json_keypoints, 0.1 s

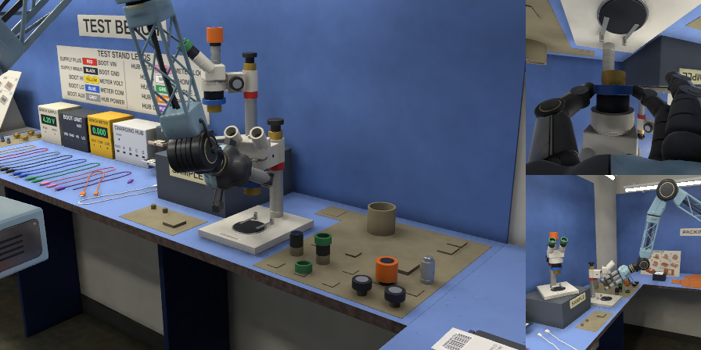R 842 18 151, 88 14 -46, -15 99 2, 59, tips 0 -43 176, 30 95 176, 0 40 178, -30 96 176. Base. Camera -322 -855 599, 78 56 -29, 58 -82 -2
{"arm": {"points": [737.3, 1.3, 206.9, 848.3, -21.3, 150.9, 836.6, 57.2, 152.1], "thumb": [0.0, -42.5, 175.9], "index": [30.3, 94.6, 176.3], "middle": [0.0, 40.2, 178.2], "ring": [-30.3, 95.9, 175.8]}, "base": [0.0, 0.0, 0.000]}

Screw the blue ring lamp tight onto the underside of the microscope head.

{"arm": {"points": [743.2, -22.4, 206.7, 853.8, -13.5, 150.7, 830.7, 46.6, 151.7], "thumb": [0.0, -30.5, 173.3], "index": [30.3, 94.7, 176.2], "middle": [0.0, 20.2, 173.4], "ring": [-30.3, 94.7, 176.5]}, "base": [0.1, 0.0, 0.000]}
